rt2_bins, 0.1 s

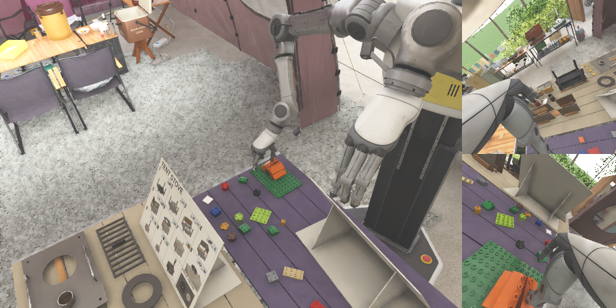R 299 -457 68, 0 0 -100, 97 -26 0, 46, tips 12 8 134, 16 93 135, 7 47 79, -11 43 70. L 659 46 625, 0 0 -100, -100 0 0, 104, tips 9 10 133, 25 -112 135, 7 -113 135, -11 -113 131. Base. Camera 1090 192 1057, -51 -54 -67, -68 73 -7

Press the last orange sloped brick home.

0 128 128 125 128 128 128 143 128 128 128 128 128 128 128 128 129 128 128 128 128 128 128 128 128 128 0 128 128 128 128 128 128 128 128 128 128 128 128 128 128 128
